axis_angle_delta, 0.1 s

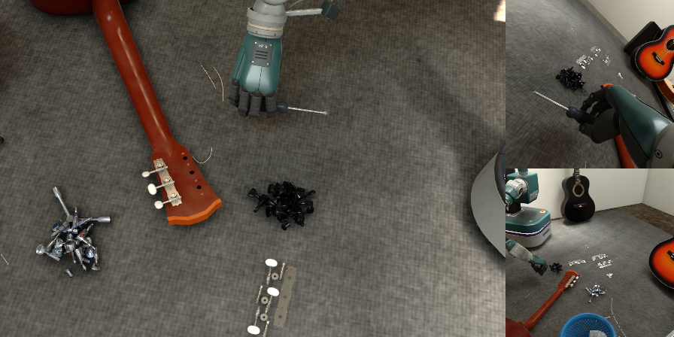R 385 -516 94, 2 4 -100, 71 70 4, 18, tips 17 26 125, 30 58 124, 4 61 125, -13 62 122, -28 59 109. Camera 823 -87 1004, -34 -33 -88, -80 60 8

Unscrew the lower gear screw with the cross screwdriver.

position: 1.7 0.2 1.8; rotation: -0.56 -0.82 0.14 8.8; gripper: 0.3; thumb: 0.2 4.4 -2.1; index: -1.0 -1.6 -0.7; middle: 0.0 -1.2 -0.6; ring: 0.1 -0.6 -0.2; little: 0.1 -0.2 0.0
